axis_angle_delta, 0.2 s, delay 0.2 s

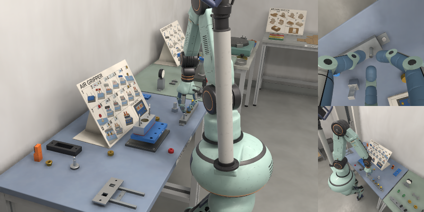R 173 -228 75, 0 0 -100, 87 49 0, 20, tips 0 -18 146, 15 9 146, -16 9 147. Base. Camera -201 1256 768, 30 -86 -41, -94 -34 3

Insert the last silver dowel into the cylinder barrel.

position: 0.3 -0.1 -0.9; rotation: -0.09 1.00 0.00 0.3; gripper: 2.0; thumb: 0.0 0.0 0.0; index: 0.0 0.0 0.0; middle: 0.0 0.0 0.0
base: 0.0 0.0 0.0
